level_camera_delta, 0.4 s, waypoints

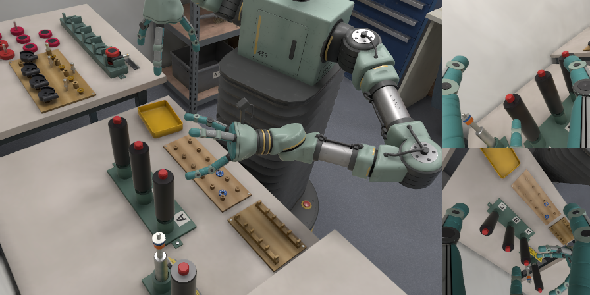R -105 493 843, 0 100 0, 81 0 -59, 142, tips 0 -82 147, 71 41 147, -71 41 147. L -26 599 636, -99 -4 -12, -12 -6 99, 142, tips 0 82 147, 71 -41 147, -71 -41 147. Base. Camera 871, 5 69 72, 100 -7 0

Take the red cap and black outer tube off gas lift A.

R500500500500500500500 L534528474495474493500 B500500500
